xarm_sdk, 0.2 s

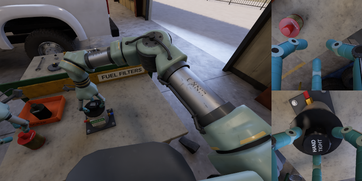R 459 157 162, 0 0 -100, 75 -66 0, 60, tips 0 -38 147, 33 19 146, -33 19 146. L 331 396 225, 0 0 -100, 2 -100 0, 39, tips 0 27 146, 24 -14 146, -24 -14 146. Base. Camera 105 -8 610, 69 -10 -72, -15 -99 0
right.set_servo_cartesian([459.5, 156.8, 162.4, -180.0, 0.1, 49.0])
right.set_gripper_position(358)
right.move_thumb(0.0, -37.9, 146.8)
right.move_index(32.7, 19.5, 146.3)
right.move_middle(-32.6, 19.2, 146.5)
left.set_servo_cartesian([330.9, 396.4, 224.5, 180.0, -0.1, 1.2])
left.set_gripper_position(232)
left.move_thumb(0.0, 27.3, 146.1)
left.move_index(23.6, -13.7, 146.3)
left.move_middle(-24.0, -13.8, 146.3)
base.move(0.0, 0.0, 0.0)

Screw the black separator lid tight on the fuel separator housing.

right.set_servo_cartesian([459.7, 157.2, 162.0, -179.9, 0.1, 68.0])
right.set_gripper_position(232)
right.move_thumb(0.0, -25.9, 146.8)
right.move_index(22.7, 13.5, 146.3)
right.move_middle(-22.6, 13.2, 146.5)
left.set_servo_cartesian([331.0, 396.4, 224.6, 180.0, -0.2, 1.2])
left.set_gripper_position(234)
left.move_thumb(0.0, 27.4, 146.1)
left.move_index(23.2, -13.7, 146.3)
left.move_middle(-24.1, -13.9, 146.2)
base.move(0.0, -0.1, 0.0)
